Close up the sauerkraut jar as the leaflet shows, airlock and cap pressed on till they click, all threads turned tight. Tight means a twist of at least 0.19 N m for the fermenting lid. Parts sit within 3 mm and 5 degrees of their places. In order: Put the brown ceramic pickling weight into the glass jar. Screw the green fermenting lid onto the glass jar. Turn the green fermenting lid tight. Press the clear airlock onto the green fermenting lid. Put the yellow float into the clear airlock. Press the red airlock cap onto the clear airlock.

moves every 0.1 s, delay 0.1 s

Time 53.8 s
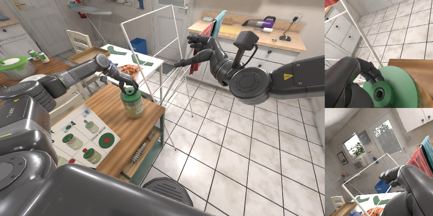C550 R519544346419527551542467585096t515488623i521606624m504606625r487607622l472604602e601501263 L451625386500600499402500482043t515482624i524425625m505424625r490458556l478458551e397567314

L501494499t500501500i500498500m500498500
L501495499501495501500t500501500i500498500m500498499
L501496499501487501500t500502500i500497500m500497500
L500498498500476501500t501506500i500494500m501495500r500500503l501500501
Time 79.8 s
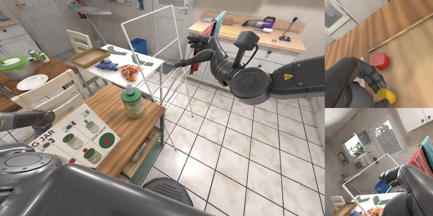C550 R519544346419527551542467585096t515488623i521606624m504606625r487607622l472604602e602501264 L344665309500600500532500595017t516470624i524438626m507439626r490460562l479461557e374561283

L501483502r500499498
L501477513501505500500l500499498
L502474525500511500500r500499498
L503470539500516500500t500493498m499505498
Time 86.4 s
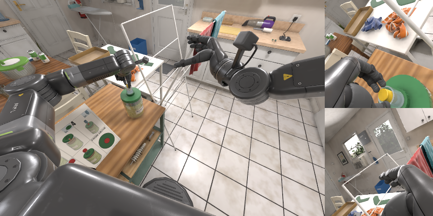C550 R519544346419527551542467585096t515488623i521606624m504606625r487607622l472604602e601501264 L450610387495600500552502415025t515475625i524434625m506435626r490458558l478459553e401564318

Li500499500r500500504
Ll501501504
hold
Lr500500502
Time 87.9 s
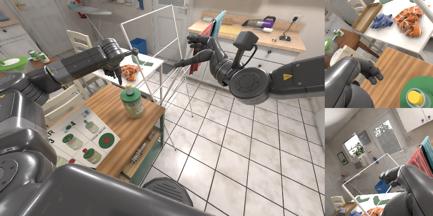C550 R519544346419527551542467585096t515488623i521606624m504606625r487607622l472604602e601501263 L436599384494600498557502418057t515489624i524417625m506417625r490460566l479461559e394560312

L444483488499492502500
L445488484498492502500
L446495479498490502500
L449502476497486502500
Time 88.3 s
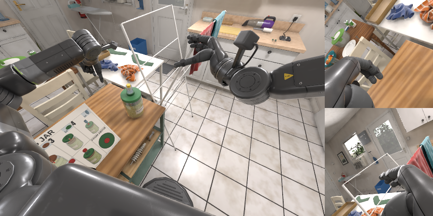C550 R519544346419527551542467585096t515488623i521606624m504606625r487607622l472604602e601501263 L414593380493600496566502425059t515490624i524416625m506416625r490460566l479461559e384555302

L453510472496483502500
L456517468495481501500
L460523465495481501500
L463527464495481502500
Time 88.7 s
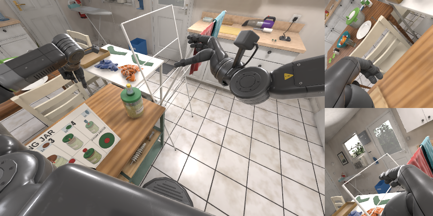C550 R519544346419527551542467585096t515488623i521606624m504606625r487607622l472604602e602501263 L394597369492599489581500441059t515490624i524416625m506416625r490460566l479461559e378555292

L466530463495481502500
L467531463495482501500
L467531463496482501500
L467531463496482502500
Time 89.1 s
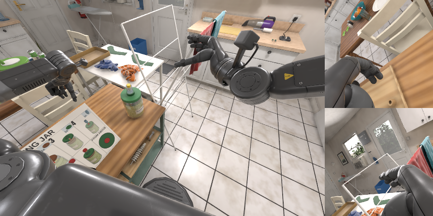C550 R519544346419527551542467585096t515488623i521606624m504606625r487607622l472604602e602501264 L380609355495598481593498464059t515490624i524416625m506416625r490460566l479461559e373553283

L467531463495481502500
L467531462495481501500
L468531462495481501500
L468531461496482501500
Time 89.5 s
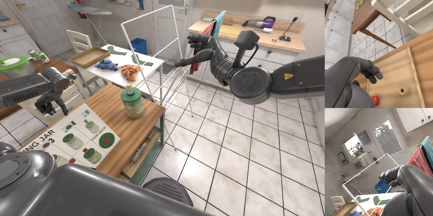C550 R519544346419527551542467585096t515488623i521606624m504606625r487607622l472604602e602501264 L366622340499596474599498489059t515490624i524416625m506416625r490460566l479461559e371552277

L468531460495482501500
L469530460495482501500
L470530460495481500500
L470530458496480499500
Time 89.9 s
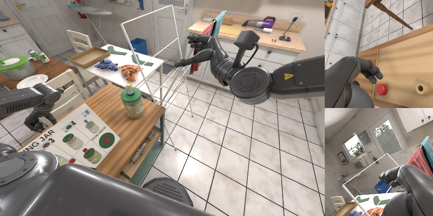C550 R519544346419527551542467585096t515488623i521606624m504606625r487607622l472604602e602501264 L353635324505595468599499515059t515490624i524416625m506416625r490460566l479461559e370550274

L471530458496480498500
L472530458496480498500
L472530458495480498500
L474529458495481498500
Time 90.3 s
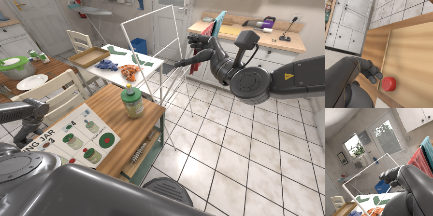C550 R519544346419527551542467585096t515488623i521606624m504606625r487607622l472604602e602501264 L342648307517592466591499542059t515490624i524416625m506416625r490460566l479461559e371552275

L477525463496483498500
L483518471498487499500
L489511481499492500500
L496504491
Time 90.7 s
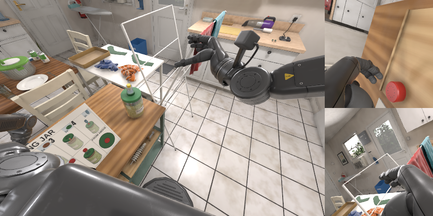C550 R520544346419527551542467585096t515488623i521606624m504606625r487607622l472604602e602501264 L333659292528590466578499562059t515490624i524416625m506416625r490460566l479461559e373558280

L500500498499499500500
hold
hold
R501500500 L502507499
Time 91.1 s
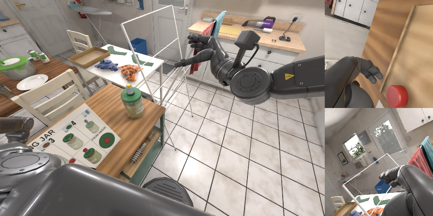C550 R520544346419527551542467584096t515488623i521606624m504606625r487607622l472604602e602501264 L331660290530589466576499565059t515490624i524416625m506416625r490460566l479461559e373559281

L503514498500500501500
L504519497
L504518497500501501500t500495500i500503500m500503500
L504515497t500490500i500509500m500508500
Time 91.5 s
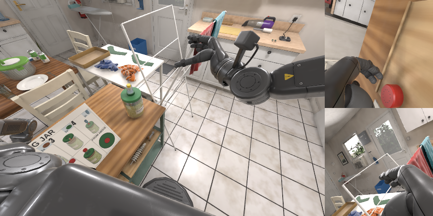C550 R519544346419527551542467584096t515488623i521606624m504606625r487607622l472604602e602501264 L332665290529589466576500565059t515490624i524416625m506416625r490460566l479461559e374563283

L503510498t500487500i500512500m500512500
Lt500489500i500512500m500512500
L501500499t500497500i500501500m500501500
L501499499t501489498i499503499m500503498r500500498l500500498
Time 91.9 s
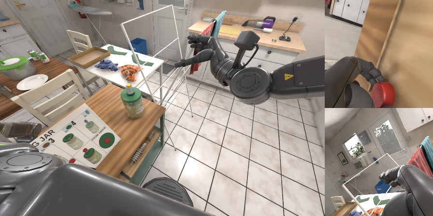C550 R519544346419527551542467585096t515488623i521606624m504606625r487607622l472604602e602501264 L333670289528590466577500564041t515481624i524426625m506425625r490460566l479461559e375566284

Lt502478495i498507498m500507497r500500497
Lt503476494i498510498m500511497l501500497
Lt503475494i499513498m500513497r500500497
Lr499500497l501499497
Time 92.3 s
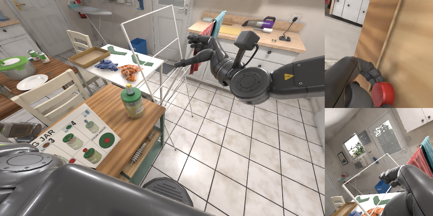C550 R519544346419527551542467585096t515488623i521606624m504606625r487607622l472604602e602501264 L333670289528590466577500564039t515479624i523426625m506425625r491460563l479461557e375566284

Lt502476494
Lm499513496r500500497l500500498
L501498500l500500498
L502491500r500499497l500500498
L502484503
